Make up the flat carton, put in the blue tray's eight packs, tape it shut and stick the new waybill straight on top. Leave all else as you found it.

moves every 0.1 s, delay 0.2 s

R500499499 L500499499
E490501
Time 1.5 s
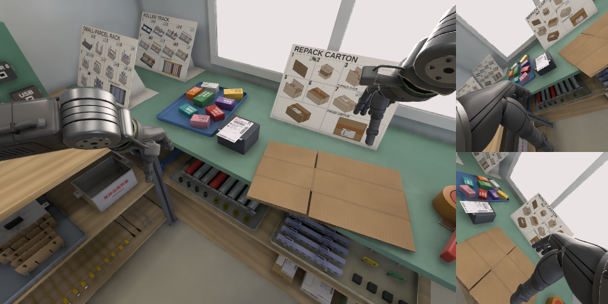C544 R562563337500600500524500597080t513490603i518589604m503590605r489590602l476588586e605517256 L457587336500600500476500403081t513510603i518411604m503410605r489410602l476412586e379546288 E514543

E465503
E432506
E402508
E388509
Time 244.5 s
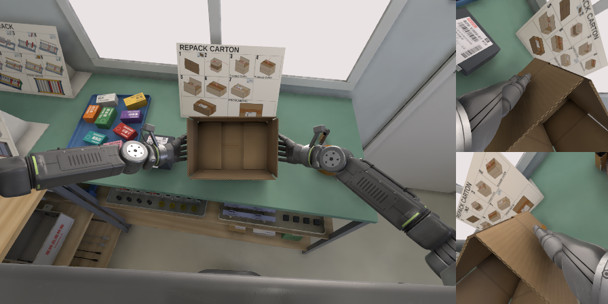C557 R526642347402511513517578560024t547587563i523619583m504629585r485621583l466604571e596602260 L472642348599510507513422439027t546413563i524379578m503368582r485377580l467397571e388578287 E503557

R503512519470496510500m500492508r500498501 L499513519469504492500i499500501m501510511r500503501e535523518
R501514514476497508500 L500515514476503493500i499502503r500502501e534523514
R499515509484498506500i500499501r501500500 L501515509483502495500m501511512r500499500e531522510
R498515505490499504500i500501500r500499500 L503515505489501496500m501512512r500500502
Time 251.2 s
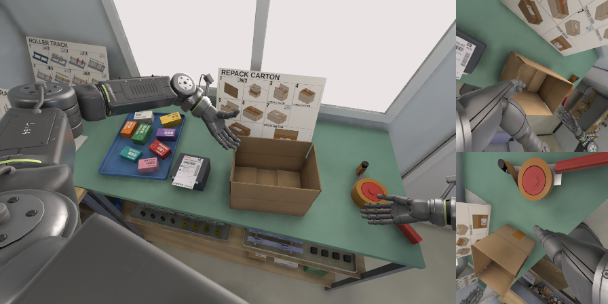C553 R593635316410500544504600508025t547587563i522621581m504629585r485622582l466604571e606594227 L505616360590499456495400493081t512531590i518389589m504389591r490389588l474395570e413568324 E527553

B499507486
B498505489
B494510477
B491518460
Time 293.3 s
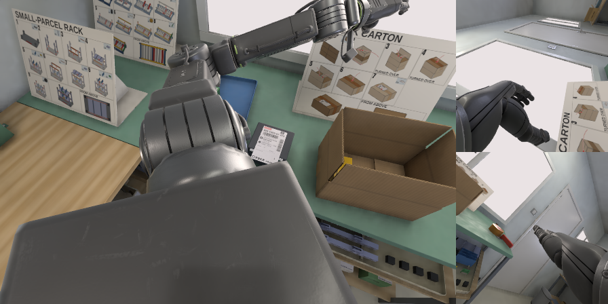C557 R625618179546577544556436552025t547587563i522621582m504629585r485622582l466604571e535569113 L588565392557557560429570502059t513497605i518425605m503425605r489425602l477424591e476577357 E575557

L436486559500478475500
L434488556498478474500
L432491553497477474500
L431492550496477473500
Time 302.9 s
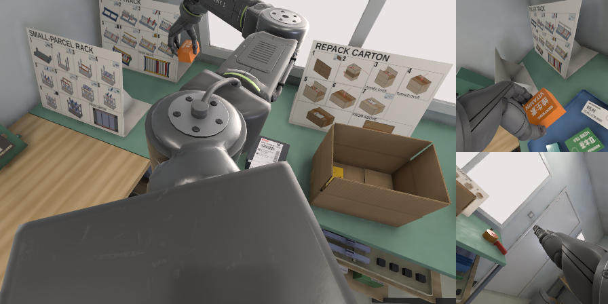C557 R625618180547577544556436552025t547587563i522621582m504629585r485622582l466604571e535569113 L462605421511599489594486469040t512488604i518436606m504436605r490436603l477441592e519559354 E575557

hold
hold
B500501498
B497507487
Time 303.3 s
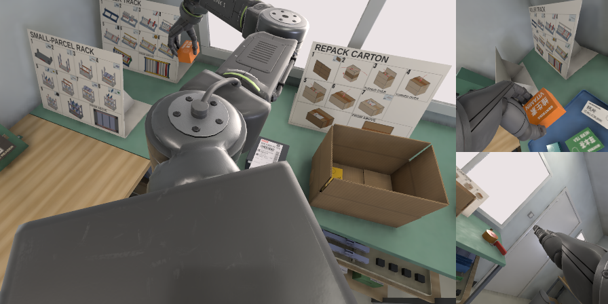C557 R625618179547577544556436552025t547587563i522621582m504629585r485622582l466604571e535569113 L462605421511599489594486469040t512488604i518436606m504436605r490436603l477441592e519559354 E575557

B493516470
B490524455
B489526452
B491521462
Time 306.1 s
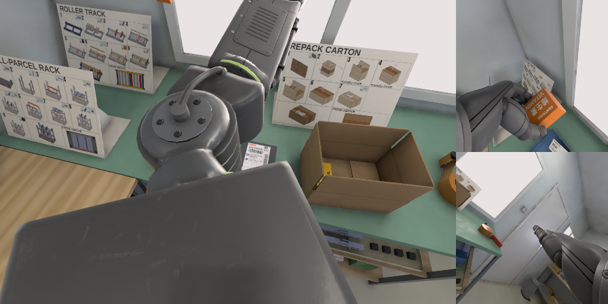C557 R625618180547577544556436552025t547587563i522621582m504629585r485622582l466604571e535569113 L452559430518593532593494464040t513488605i518436606m504436605r489436603l477441592e516540356 E575557

L535427508526503502500
L545433507527504503500t500480496e532491481
L553439505527504504500i499511498m500505499e537497477
L561448502527505506500
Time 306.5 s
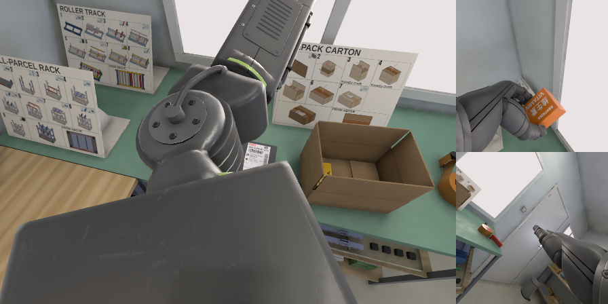C557 R625618180547577544556436552025t547587563i522621582m504629585r485622582l466604571e535569113 L461535434519581556592506461040t513488605i518436606m504436605r489436603l477441592e520534352 E575557

L568457499527505507500t501480496
L574468496526507509500t501479496i500512497m500506498
L577478494525508510500
L579489490524509512500t501478495i500513497
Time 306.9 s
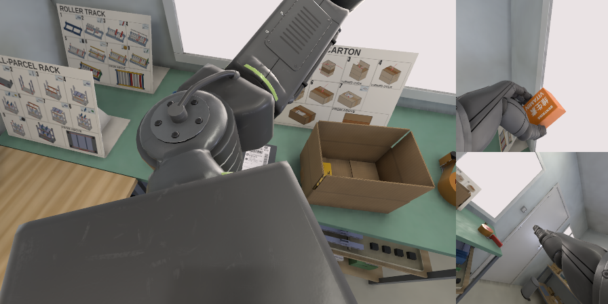C557 R625618180547577544556436552025t547587563i522621582m504629585r485622582l466604571e535569113 L480518436517563576589523460040t512488604i518436605m503436605r489436603l477441592e532534345 E575557

L580497487523510513500t501476495r500504499
L580506484521511514500t501475494i499514497m500507498
L579513482520512515500t501474494i499515497
L576520479518513516500
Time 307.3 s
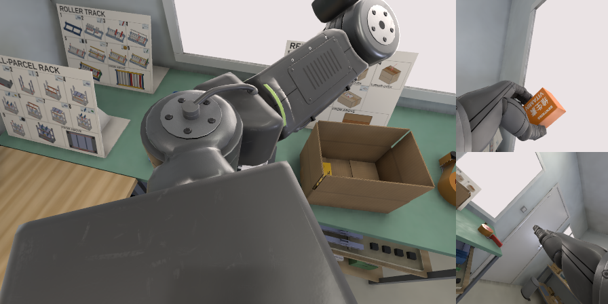C557 R625618180547577544556436552025t547587563i522621582m504629585r485622582l466604571e534569113 L508514432519541589579547461040t512488604i518436605m503436605r489436602l477441592e546552332 E575557

L574526477517514517500
L572531474516516518500
L569535472515517519500t501475495i500514497
L566538470514518520500
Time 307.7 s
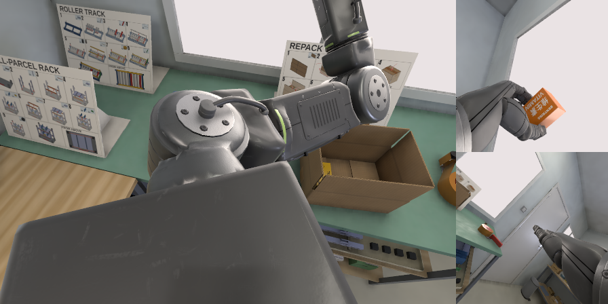C557 R625618180547577544556436552025t547587563i522621582m504629585r485622582l466604571e534569113 L530519426525529593565565462039t512488604i517436605m503436605r489436602l476441592e549568324 E575557

L563541468513519520500t501477495i500513497m501506499
L560545466512520521500
L557547464511521522500t501478496i500512498r501503500
L553549462510522523500
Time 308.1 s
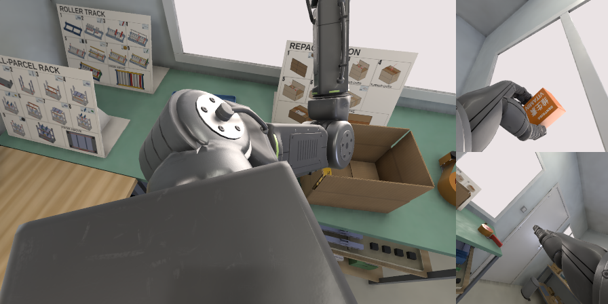C557 R625618180546577544556436552025t547587563i522621582m504629585r485622582l466604571e534568113 L551530416537521591542583464040t512488605i518437605m504436605r489436602l476441592e543590315 E575557

L550550460508523524500t501479496m500505499
L547552458507525525500e425538512
L544553456506526526500e423529519
L540555454504526527500e422518525
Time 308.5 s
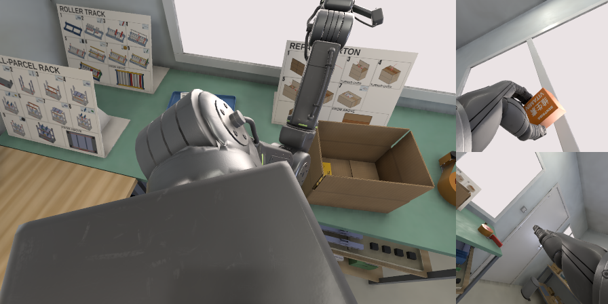C557 R625618180546577544556436552025t547587563i522621582m504629585r485622582l466604571e534568113 L569546403552522583512594467040t512489605i518436605m504436605r490436603l477441592e526608312 E575557

L536556453503527528500e426507530
L532556450502527529500t501478496m500506499r500504499e430496536
L529556449500528531500e435486541
L524555446499529532500
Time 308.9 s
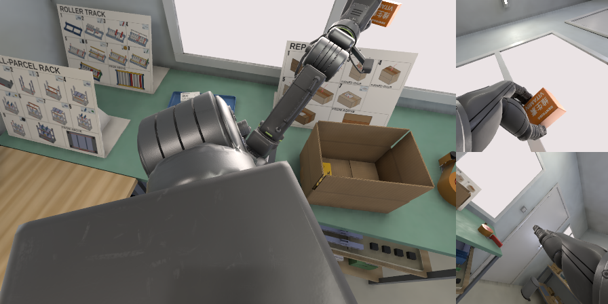C557 R625618180546577544556436552025t547587563i522621582m504629585r485622582l466604571e534569113 L582563388564535568477594474040t513488605i518436605m504436605r490436603l477441592e503616318 E575557

L520555445497529533500
L515554443495529534500
L511554442494528535500
L506553440492528536500
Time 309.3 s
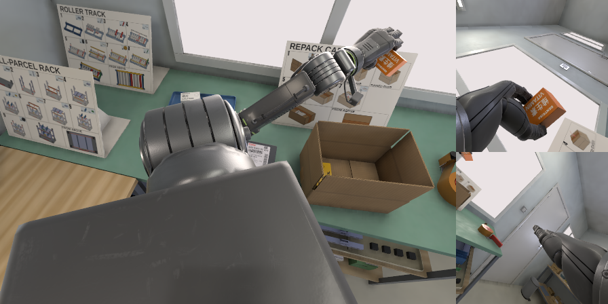C557 R625618180546577544556436552025t547587563i522621582m504629585r485622582l466604571e535569113 L591581370567557548441580486040t513489605i518437605m504436605r490436602l477441592e485611330 E575557

L501552439491528538500
L497550439490527539500
L493546442490525538500
L492533458492518528500
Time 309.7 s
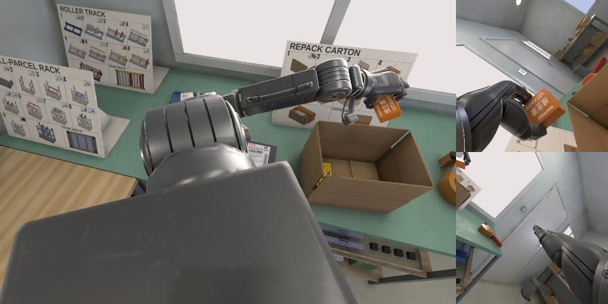C557 R625618180547577544556436552025t547587563i522621582m504629585r485622582l466604571e535569113 L593599350550583524414551503040t513489605i518436605m504436605r490436602l477441592e479598344 E575557

L494518477495511517500
L496506492
hold
hold
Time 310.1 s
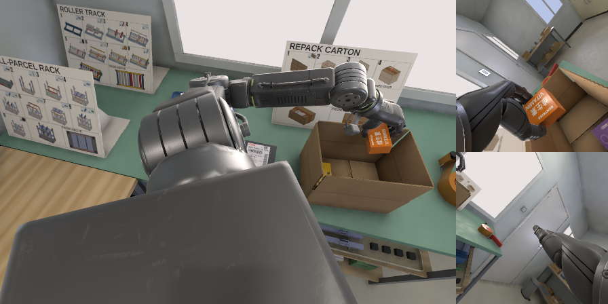C557 R625618180546577544556436552025t547587563i522621582m504629585r485622582l466604571e534569113 L590610336527596510405525517040t513489605i518436605m504436605r490436602l477441592e484590350 E575557

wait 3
L499499501
hold
hold
L501520505500499510500
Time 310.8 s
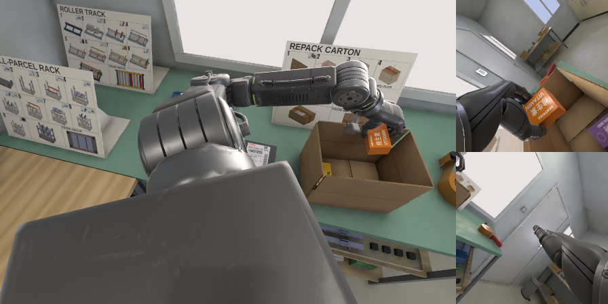C557 R625618180547577544556436552025t547587563i522621582m504629585r485622582l466604571e534569113 L590610336526596509405524518040t513489605i518436605m504436605r490436602l477441592e485589351 E575557

L504543509500498520500
L506562512500497528500
L507568513500497530500
L506569511501497528500
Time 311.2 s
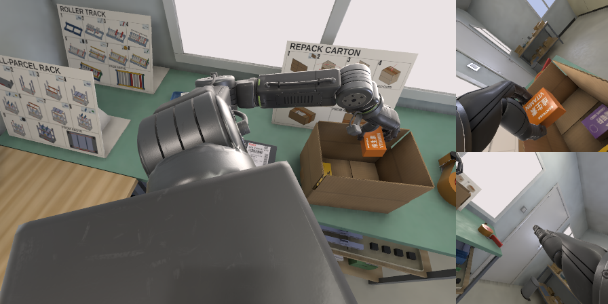C557 R625618180547577544556436552025t547587563i522621582m504629585r485622582l466604571e535569113 L591618338514599509402513517040t513489605i518436605m504436605r490436602l477441592e488590350 E575557

L504567509501498523500
L501565505501499515500
L500561503
L499554501
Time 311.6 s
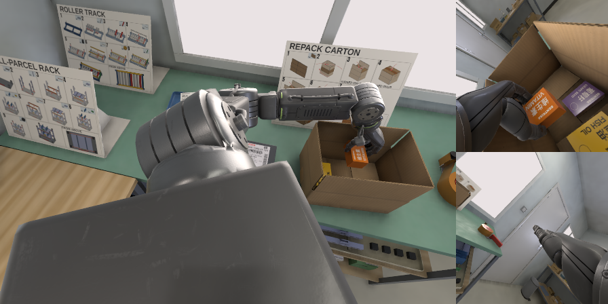C557 R625618180547577544556436552025t547587563i522621582m504629585r485622582l466604571e534569113 L592640342484598509402483514040t513489605i518436605m504436605r490436602l477441592e500594345 E575557

L498546500
L498536500
L498527500
L499516500
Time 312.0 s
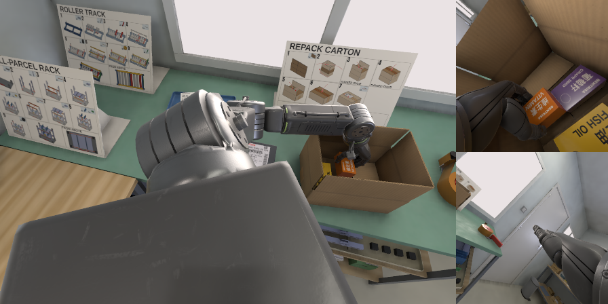C557 R625618180547577544556436552025t547587563i522621582m504629585r485622582l466604571e534569113 L592657342480598509403479514040t513489605i518436605m504436605r490436602l477441592e505599340 E575557

hold
hold
hold
hold
